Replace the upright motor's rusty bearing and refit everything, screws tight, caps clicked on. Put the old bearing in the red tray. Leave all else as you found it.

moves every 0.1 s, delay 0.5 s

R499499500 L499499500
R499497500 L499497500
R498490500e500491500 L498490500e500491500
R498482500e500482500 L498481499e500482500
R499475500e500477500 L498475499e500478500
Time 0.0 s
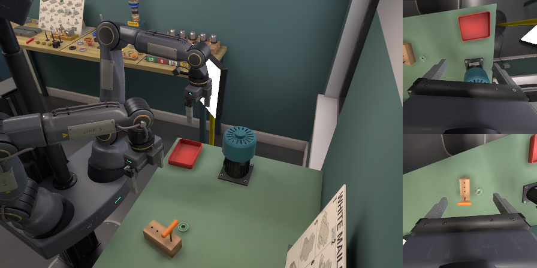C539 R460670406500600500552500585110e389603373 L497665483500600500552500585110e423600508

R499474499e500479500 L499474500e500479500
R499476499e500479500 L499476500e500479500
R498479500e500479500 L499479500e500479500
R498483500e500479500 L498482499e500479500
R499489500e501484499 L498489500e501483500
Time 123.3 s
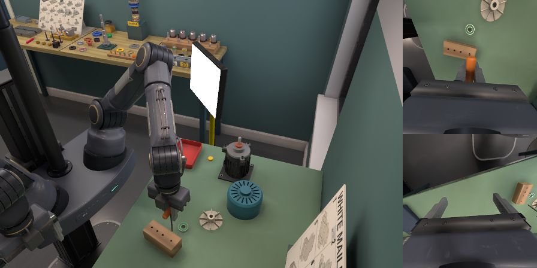C539 R405669343500600500552500585110e339584376 L476693387500600501584500446015e466601456

hold
hold
hold
L500500502
hold
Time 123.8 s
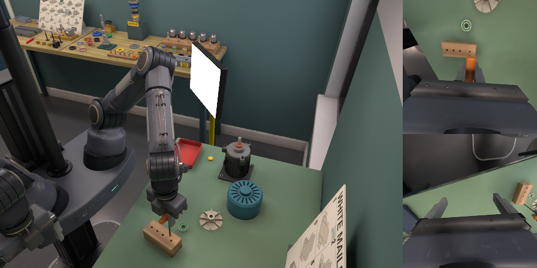C539 R405669343500600500552500585110e339584376 L476695386500600500580500440015e466602455

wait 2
L500506502
L500512502
L500513502
L500509502
L500505501
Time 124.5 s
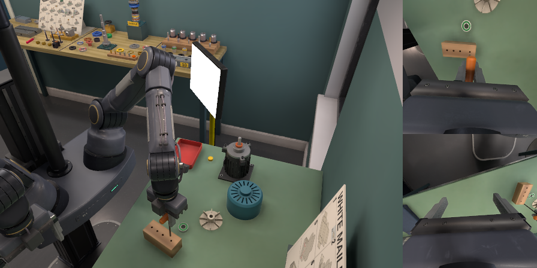C539 R405670343500600500552500585110e339584376 L476695386500600500580500440015e466602455

L499502501
hold
hold
L500499501
hold
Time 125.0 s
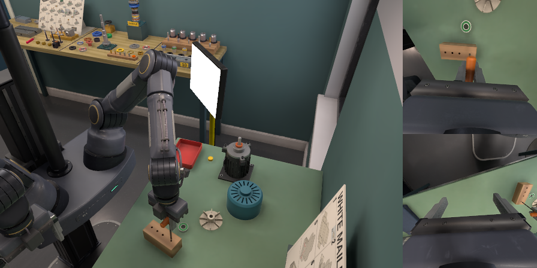C539 R405670343500600500552500585110e339584376 L476700386500600500580500440015e468604454

hold
L499501501
L499502501499501499500
L500504501
L500505501
hold
L499503501
hold
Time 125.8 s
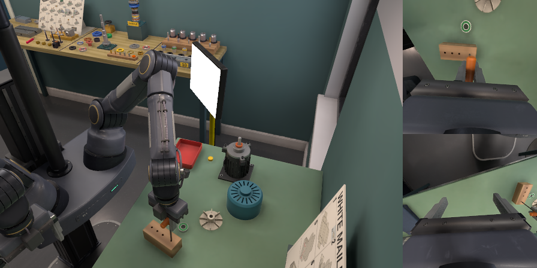C539 R405670343500600500552500585110e339584376 L476701386500600500580500440015e468604454

hold
L499499501
L499496501
hold
L499499501
L499503501
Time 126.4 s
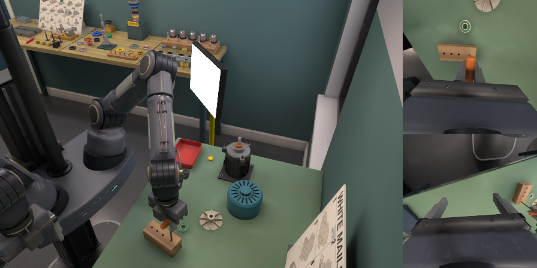C539 R405670343500600500552500585110e339584376 L476702386501600500580499439015e468604454

L500505501
hold
hold
hold
L500505501
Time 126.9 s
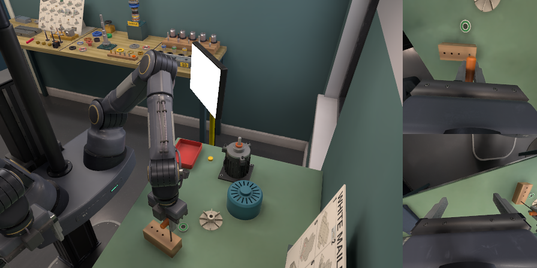C539 R405669343500600500552500585110e339584376 L476702386501600500580499439015e468604454

L500512501
L499518501
L499519501
L500515501
L500509501
hold
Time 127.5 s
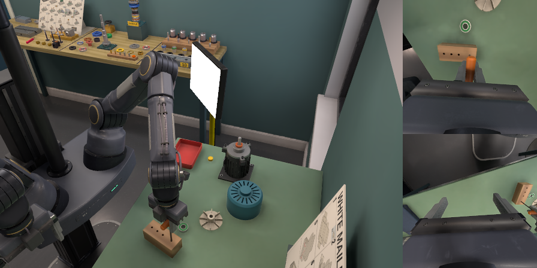C539 R405669343500600500552500585110e339584376 L476705386501600500580499439015e469605452

hold
hold
L499499501500500500525
hold
hold
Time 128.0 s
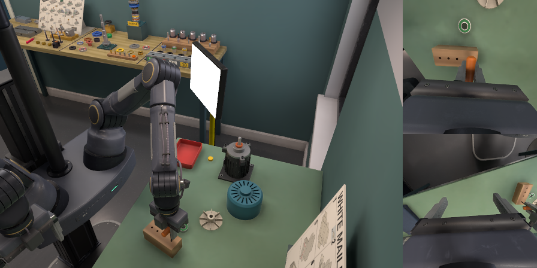C539 R405669343500600500552500585110e339584376 L476713386501600500580499439015e470608450

hold
hold
hold
hold
hold
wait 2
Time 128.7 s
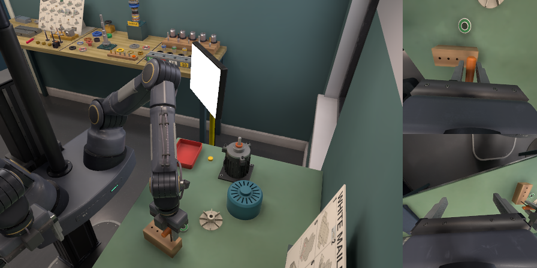C539 R405669343500600500552500585110e339584376 L476712386501600500580499439040e470608450

L500491501500500500522
L500482501
L499469500
L500462502500499500500
L504466508500495500500
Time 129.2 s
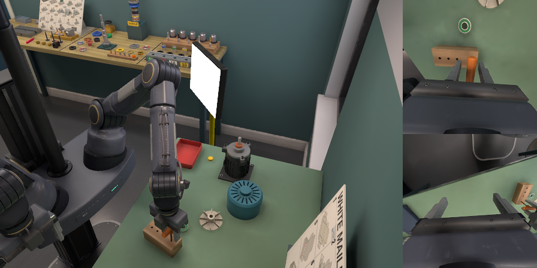C539 R405670343500600500552500585110e339584376 L476712386501600500580499439040e470608450

L510477516500490500500
L518485528500481500500
L526490538500473500500
L529491544500469500500
L530491546500469500500
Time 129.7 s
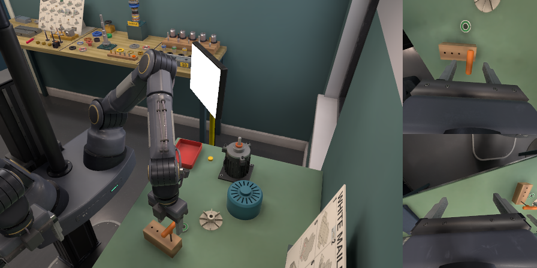C539 R405669343500600500552500585110e339584376 L476699386501600500580499441062e467603454

L531490547500468500500
L531491547501467500500
L531491546501468500500
L531490546500468500500
L530490545500468500500
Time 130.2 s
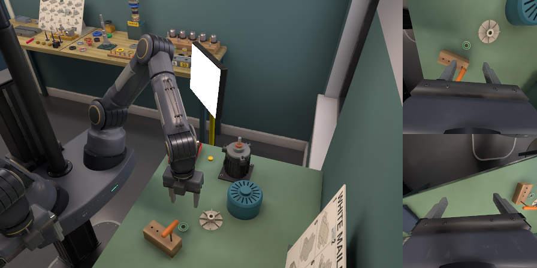C539 R405669343500600500552500585110e339584376 L490692406501600500599499486062e464595471

L530490545500468500500
L530491545500469500500
L530491545500469500500
L530491545500469500500
L530491545501468500500
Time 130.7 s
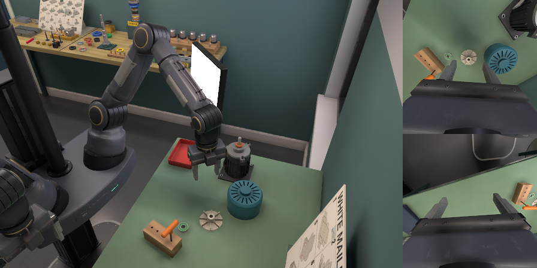C539 R405669343500600500552500585110e339584376 L507687431500600500589500545062e460592483

L530493545501468500500
L529496543500469500500
L524499537500474499500
L518504529501480499500
L510517517500489500500
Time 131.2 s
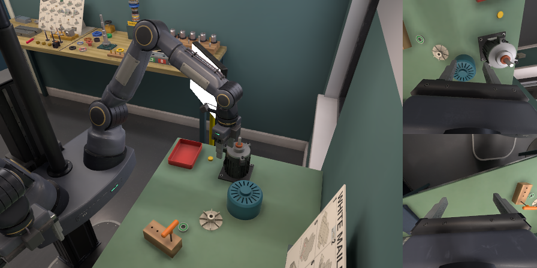C539 R405669343500600500552500585110e339584376 L524682455500600500549500587062e460592488

L504530507500495500500
L500534501
L499530500e511509501
L499521500
L499512500
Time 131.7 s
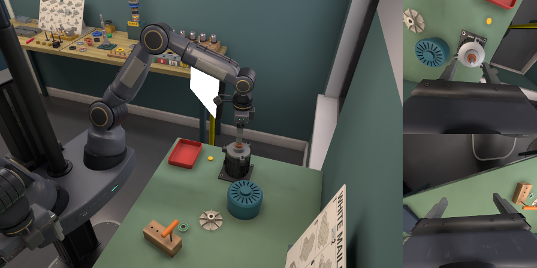C539 R405669343500600500552500585110e339584376 L535683472500600500509500600062e464595490

L499505500
hold
hold
hold
hold
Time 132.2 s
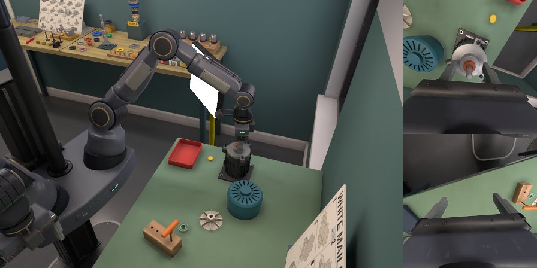C539 R405669343500600500552500585110e339583376 L536698473499600500507500600062e470600490

hold
L498499499
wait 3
L499499500500500500460
L499499500500500500460
L499499500500500500460
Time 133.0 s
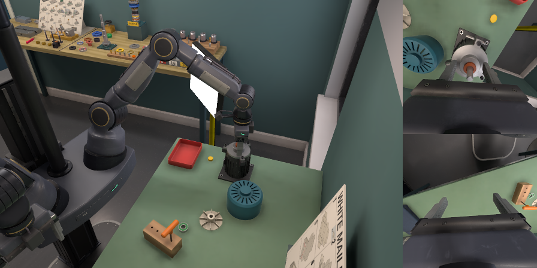C539 R405669343500600500552500585110e339583376 L536699473500600500507500600062e470600489

hold
L499499500500500500460
L499499500500500499490
L499499500500500499490
L499499500500500500490
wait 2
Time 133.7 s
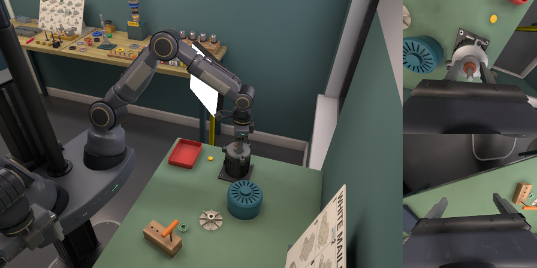C539 R405669343500600500552500585110e339583376 L536699473499600501507499600047e470600489

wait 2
L499496500
L499492500
L499485500
L499477500
L499471500
L499471500
L499461500
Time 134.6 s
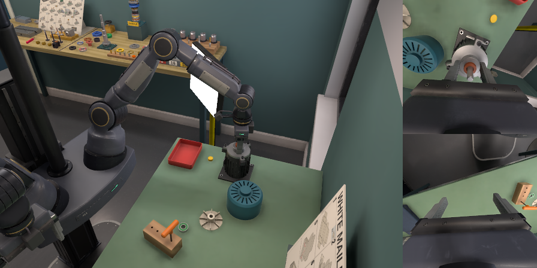C539 R405669343500600500552500585110e339583376 L536699473500600501507499600047e470600489

L499455499
L498457499
L495471497
L487491488
L475502479
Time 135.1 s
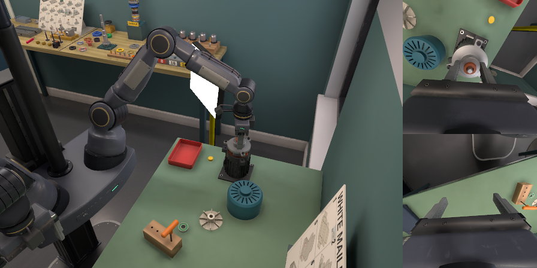C539 R405669343500600500552500585110e338584376 L536692473499600501507499600047e467598490

L466504473
L463505470
L464516470
L468527473
L473532477
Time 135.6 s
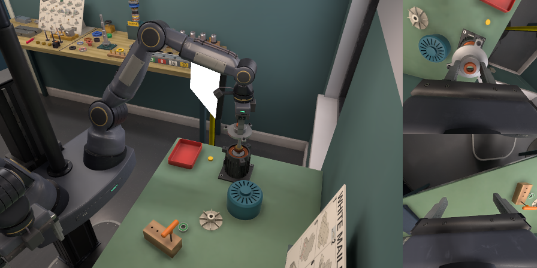C539 R405670343500600500552500585110e339583376 L532676469500600501507499600047e460592491

L476534480
L482541486
L487549490
L489552492
L490550493
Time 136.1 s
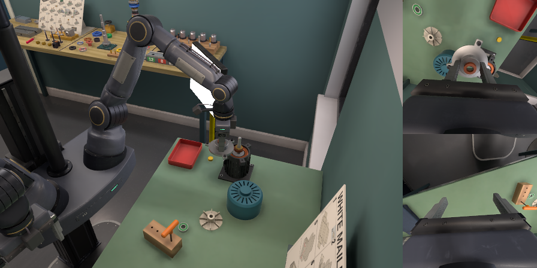C539 R405669343500600500552500585110e339583376 L515685454500600501507499600047e455589488

L491545494
L492540495
L495530497
L498520499500500500500
L499511500
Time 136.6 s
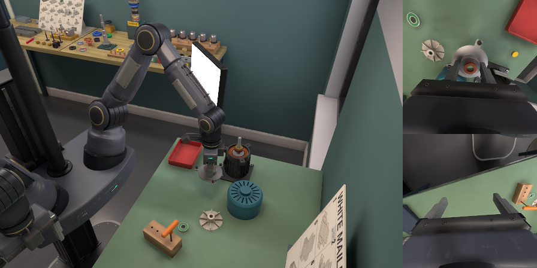C539 R405669343500600500552500585110e339583376 L507710447500600501507499600047e465596479

L499507501
hold
hold
hold
L499500500500500500515
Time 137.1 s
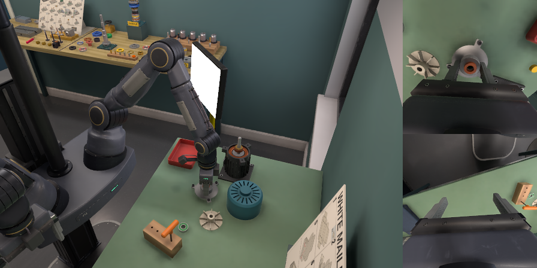C539 R405669343500600500552500585110e339583376 L504727445500600501507499600047e472602473

hold
hold
hold
hold
hold
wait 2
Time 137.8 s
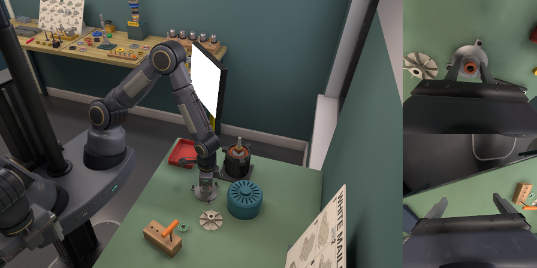C539 R405669343500600500552500585110e339583376 L504729445500600501507499600048e473603472

L500492501500500500485
L500483501
L501471502
L503461504
L510456509
L516455515
L519455518
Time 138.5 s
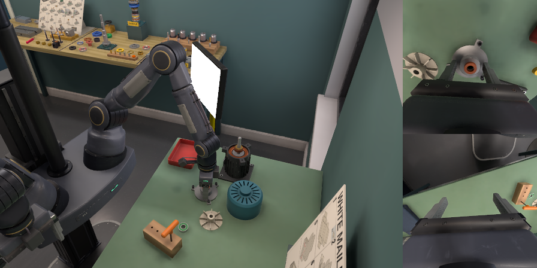C539 R405670343500600500552500585110e339583376 L504728445499600501507499600062e473603472

L520456518
L523459521
L526463524
L528468526
L530471527
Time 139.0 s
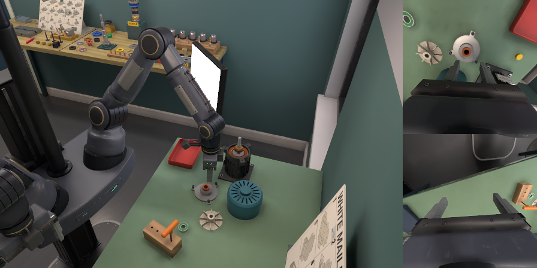C539 R405669343500600500552500585110e339583376 L510706450500600501507499600047e462593484

L529479527
L527488526
L522500520500500499500
L515511514
L508524508
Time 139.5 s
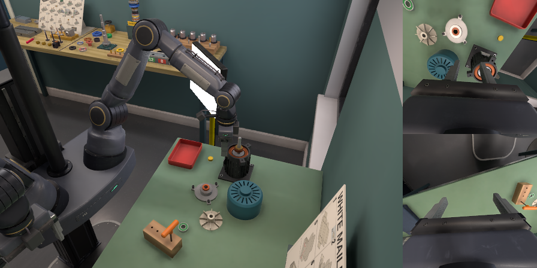C539 R405669343500600500552500585110e339583376 L522687460499600501507499600047e459592489

L502534503
L499534500
L499528500
L499519500
L499511500
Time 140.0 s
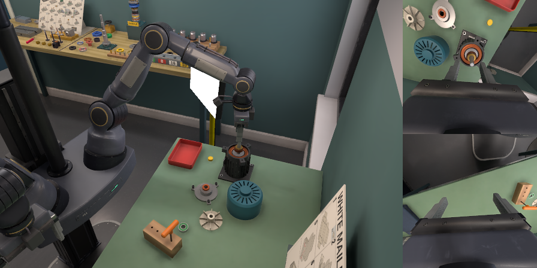C539 R405669343500600500552500585110e339583376 L536685473500600501507500600047e466597490

L499505500
hold
hold
hold
L499498501499500500460
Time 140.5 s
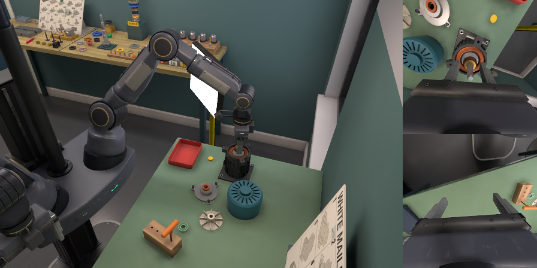C539 R405669343500600500552500585110e339583376 L536699473500600501507499600047e470600489

L499498501499500500460
L499499501500500500460
hold
L499499500500500500466
hold
hold
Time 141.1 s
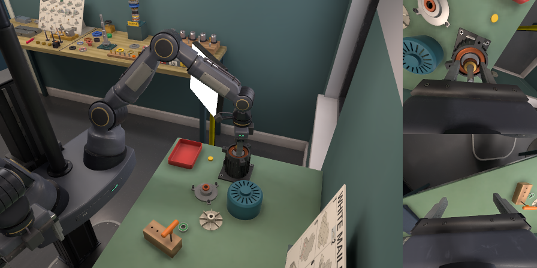C539 R405669343500600500552500585110e339583376 L536700473500600500507500600047e471601489

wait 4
L499496500
L499493500499500500500
L499492500496500500500
L499492500494500500500
L499492500502500499500
L499492500510500499500
L499492500503500500500
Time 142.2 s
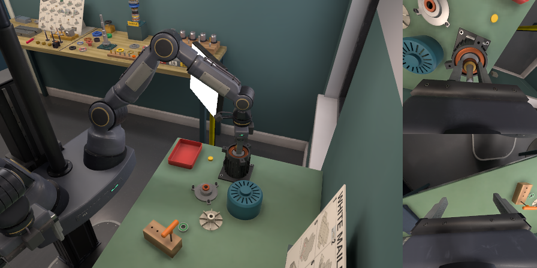C539 R405669343500600500552500585110e339584376 L536700473500600500507500600034e471601489

L499492500492500500500
L499492500497500499500
L499492501508500499500e499499493
L499492500503500500500
L499492499492500500500
